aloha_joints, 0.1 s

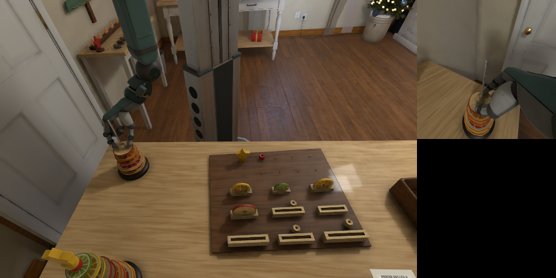R joints 92 91 88 -48 48, 73 -546 119, 43 -35 -83, -63 -78 0, 18, tips 15 24 124, 15 70 126, 6 43 74. Torso joints 981. Base. Camera 597 -621 564, -55 43 -71, 67 74 -7
[1.612, 1.593, 1.543, -0.838, 0.838, 0.19, 0.015, 0.024, 0.124, 0.015, 0.070, 0.126, 0.006, 0.043, 0.074, 0.981, 0.000, 0.000, 0.000]

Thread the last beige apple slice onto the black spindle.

[1.616, 1.580, 1.563, -0.845, 0.838, 0.18, 0.015, 0.024, 0.124, 0.015, 0.069, 0.126, 0.006, 0.043, 0.073, 0.981, 0.000, 0.000, 0.000]
